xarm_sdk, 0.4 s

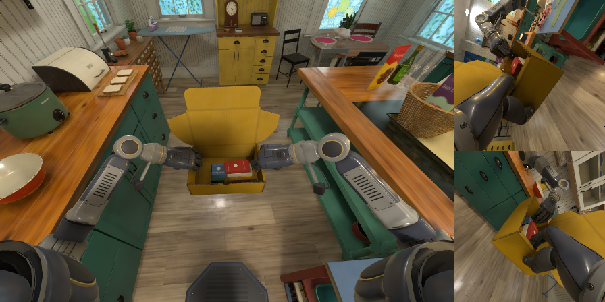R 443 -119 203, 40 18 -90, -8 98 16, 4, tips 15 37 124, 24 55 125, 8 56 125, -10 43 56, -22 42 51. L 466 125 164, 38 -22 -90, 15 97 -18, 3, tips 12 -36 122, 22 -55 124, 4 -53 127, -13 -52 124, -27 -56 109. Base. Head 0 49. Camera 113 0 677, 65 0 -76, 0 -100 0
right.set_servo_cartesian([442.6, -119.1, 203.0, 170.0, 23.8, -179.7])
right.set_gripper_position(33)
right.move_thumb(15.3, 36.6, 124.1)
right.move_index(24.1, 54.8, 124.6)
right.move_middle(7.7, 55.8, 125.2)
right.move_ring(-10.0, 43.0, 55.7)
right.move_little(-21.6, 41.6, 51.2)
left.set_servo_cartesian([466.4, 125.5, 163.7, -168.8, 23.9, 175.9])
left.set_gripper_position(28)
left.move_thumb(11.5, -35.8, 122.3)
left.move_index(21.8, -55.0, 124.5)
left.move_middle(3.9, -53.0, 127.0)
left.move_ring(-12.7, -52.1, 123.6)
left.move_little(-26.9, -56.2, 108.6)
base.move(0.0, 0.0, 0.0)
head.move(0.0, 49.3)

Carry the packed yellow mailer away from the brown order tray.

right.set_servo_cartesian([442.3, -119.4, 203.9, 169.9, 23.8, -179.6])
right.set_gripper_position(0)
right.move_thumb(18.4, 63.6, 112.1)
right.move_index(19.0, 34.7, 114.6)
right.move_middle(5.7, 44.4, 119.3)
right.move_ring(-10.2, 42.5, 55.9)
right.move_little(-21.0, 41.1, 51.6)
left.set_servo_cartesian([466.4, 125.6, 164.1, -168.8, 23.9, 175.9])
left.set_gripper_position(0)
left.move_thumb(11.8, -64.8, 108.2)
left.move_index(19.7, -40.3, 117.8)
left.move_middle(4.9, -37.3, 117.9)
left.move_ring(-11.6, -45.8, 120.9)
base.move(22.6, 0.1, -0.1)
head.move(-0.1, 49.3)
